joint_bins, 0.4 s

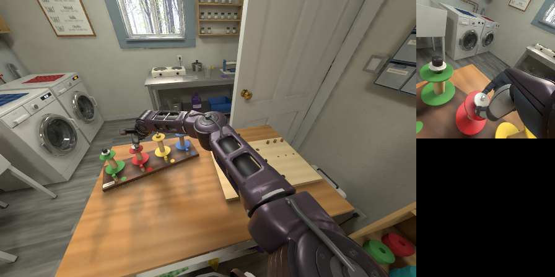R joints 91 16 -105 53 88 -37 46, 699 -15 122, 1 34 -94, 100 5 3, 15, tips 11 19 104, 13 56 105, 6 38 53, -8 36 47, -18 35 43. Torso joints 638. Base. Head -32 39. Camera 124 -47 550, 65 -41 -64, -53 -85 0

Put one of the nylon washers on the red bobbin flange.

128 128 128 128 128 128 128 53 128 118 130 128 137 130 128 128 128 128 128 128 128 128 128 128 128 128 128 128 128
